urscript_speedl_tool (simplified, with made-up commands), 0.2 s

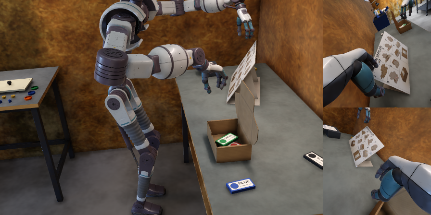R 218 724 1546, 11 99 8, 84 -13 52, 45, tips 21 25 153, 30 91 155, 6 91 154. L 497 647 2167, 2 100 -5, -35 5 94, 76, tips 21 -10 153, 30 -106 155, 6 -106 154. Base. Camera 946, -3 47 88, 100 7 0

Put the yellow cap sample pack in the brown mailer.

right: speedl(in_tool([0.000, 0.000, 0.000, 0.00, 0.00, 0.00]), a=5)
right: rq_move(159)
right: set_thumb([0.000, 0.000, 0.000])
right: set_index([0.000, 0.000, 0.000])
right: set_middle([0.000, 0.000, 0.000])
left: speedl(in_tool([-0.185, 0.142, 0.007, -0.18, 0.07, 0.18]), a=5)
left: rq_move(92)
left: set_thumb([0.000, 0.000, 0.000])
left: set_index([0.000, 0.000, 0.000])
left: set_middle([0.000, 0.000, 0.000])
set_base([0.000, 0.000, 0.00])
